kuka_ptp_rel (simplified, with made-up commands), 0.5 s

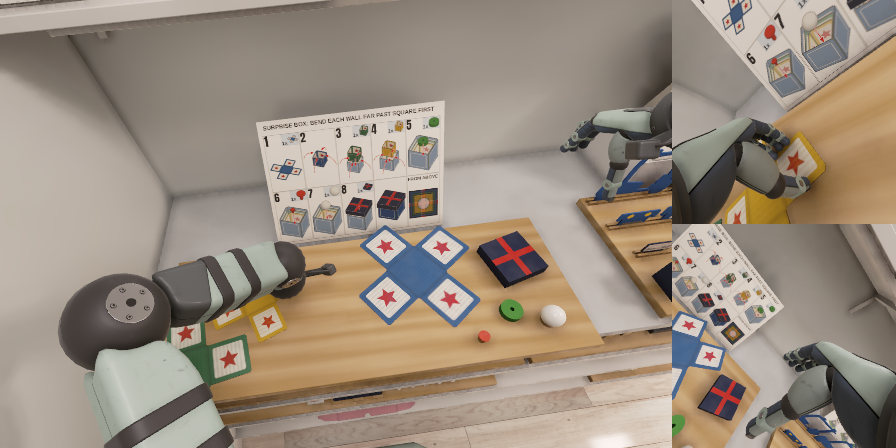R joints 159 43 58 101 77 -21 -36, 479 -247 361, 0 0 -100, 100 0 0, 81, tips 13 -10 103, 18 89 104, 3 90 105, -11 90 102. L joints 118 30 41 105 53 23 3, 552 235 34, 1 0 -100, -92 -39 -1, 48, tips 12 -9 105, 18 -69 106, 3 -71 105, -10 -65 102. Torso joints 688. Base. Camera 165 133 715, 61 -4 -79, -12 -99 -5

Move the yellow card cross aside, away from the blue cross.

L: PTP_REL {A1 -0.07, A2 0.00, A3 -0.08, A4 0.10, A5 -0.21, A6 0.13, A7 -0.19}
L: GRIP(78.0)
L: SET_thumb({thumb_x -0.1, thumb_y 23.6, thumb_z -0.2})
L: SET_index({index_x 0.0, index_y -16.6, index_z 0.4})
L: SET_middle({middle_x 0.0, middle_y -11.8, middle_z 0.3})
L: SET_ring({ring_x 0.0, ring_y -13.1, ring_z 0.1})
